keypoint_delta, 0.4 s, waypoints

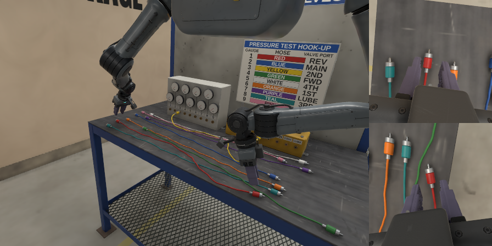R 254 419 584, 32 94 -12, -35 0 -94, 31. L -374 418 1185, -38 85 37, 70 0 72, 31. Base. Camera 492, 2 37 93, 100 -5 0

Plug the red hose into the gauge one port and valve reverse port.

R499506495498500500499499500 L494506499499500500499500500 B500500500
